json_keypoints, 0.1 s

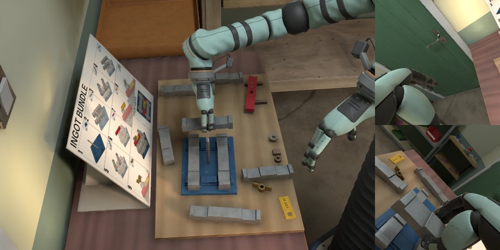R 462 -419 126, 2 3 -100, 55 83 4, 25, tips 13 22 104, 18 58 105, 3 59 105. L 469 -36 403, 0 0 -100, -100 0 0, 81, tips 13 10 103, 18 -89 104, 3 -90 105. Base. Camera 885 228 962, -33 -59 -74, -84 54 -5
{"right": {"points": [459.3, -422.2, 245.9, 449.3, -437.4, 125.2, 473.9, -400.1, 126.8], "thumb": [13.1, 21.6, 104.2], "index": [18.4, 58.5, 105.1], "middle": [3.5, 59.3, 105.3]}, "left": {"points": [469.0, -36.2, 522.6, 418.4, -35.9, 402.7, 519.0, -35.9, 402.5], "thumb": [12.7, 10.3, 103.3], "index": [17.8, -89.0, 104.3], "middle": [3.4, -89.5, 105.3]}, "base": [0.0, 0.0, 0.000]}

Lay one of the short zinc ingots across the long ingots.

{"right": {"points": [459.4, -421.2, 211.8, 453.5, -430.7, 91.4, 470.1, -405.6, 92.4], "thumb": [15.8, 46.7, 95.0], "index": [17.4, 42.1, 100.0], "middle": [3.6, 51.0, 102.7]}, "left": {"points": [468.9, -35.9, 522.7, 418.2, -35.7, 402.9, 518.8, -35.7, 402.6]}, "base": [-0.1, 0.0, 0.000]}
